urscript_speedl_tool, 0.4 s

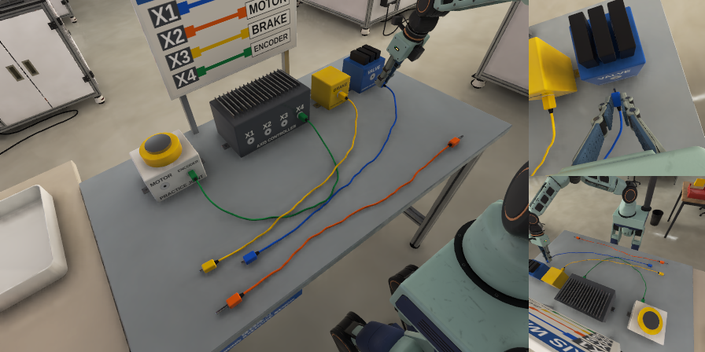R 358 584 902, -19 94 28, 83 1 56, 17. Base. Camera 651, -7 76 65, 100 9 0

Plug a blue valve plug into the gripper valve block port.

speedl(in_tool([0.038, 0.023, 0.007, 0.00, 0.00, 0.00]), a=5)
rq_move(255)
set_base([0.000, 0.000, 0.000])
